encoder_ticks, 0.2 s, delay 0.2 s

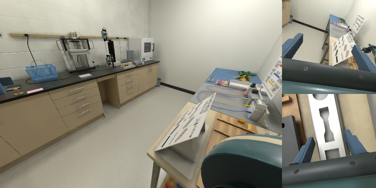R joints -46 34 81 78 -130 66 1, 8 -807 44, 18 -51 -84, -94 -35 1, 67. L joints 46 30 5 122 -83 79 -1, 412 139 460, 34 -94 -7, -93 -35 13, 110. Torso joints 436. Base. Camera 110 -42 540, 78 -40 -49, -46 -89 0
1526,2433,2975,2936,565,2801,2064,67,2574,2385,2108,3439,1107,2946,2039,110,436,0,0,2048

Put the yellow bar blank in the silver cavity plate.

1484,2507,3036,2957,576,2873,2127,67,2575,2385,2107,3438,1107,2946,2039,110,436,0,0,2048
